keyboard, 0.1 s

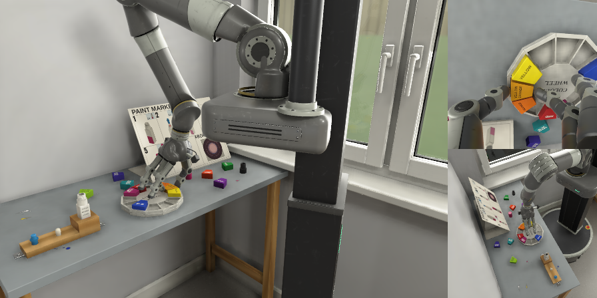R -184 498 1109, -22 98 2, -69 -14 -71, 44, tips 0 -35 176, 30 95 176, 0 32 177, -30 94 177. Camera 541, 0 31 95, 100 -1 0

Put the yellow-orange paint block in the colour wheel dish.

> z6
